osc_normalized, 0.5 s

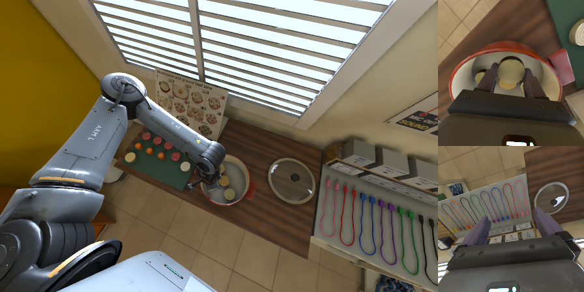R 413 -490 1196, 0 0 -100, 0 100 0, 94. L 321 131 862, -1 0 -100, 66 75 0, 54. Base. Head 29 64. Camera 214 30 1558, 38 21 -90, 48 -88 0

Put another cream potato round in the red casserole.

[0.000, 0.000, 0.000, 0.000, 0.000, 0.000, -1.00, 0.009, -0.001, -0.301, 0.000, 0.000, 0.000, -0.04, 0.000, 0.000, 0.000, 0.000, 0.000]
